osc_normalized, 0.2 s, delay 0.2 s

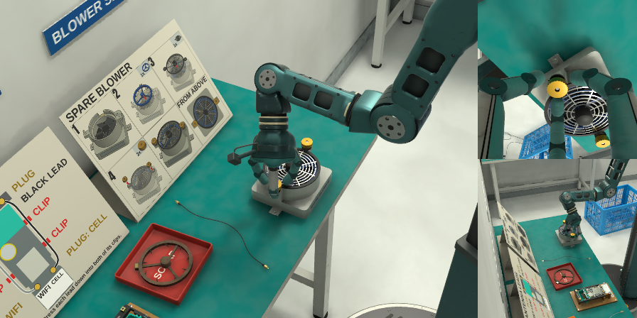R 343 182 91, 0 0 -100, 77 -64 0, 37, tips 0 -27 152, 23 13 153, -23 13 152. Camera -400 712 1076, 61 -36 -70, -57 -82 -7

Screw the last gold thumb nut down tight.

[0.000, 0.000, 0.000, 0.000, 0.000, 0.000, 0.65, 0.000, 0.000, 0.000, -0.013, -0.004, 0.000, 0.000, 0.000, 0.000]
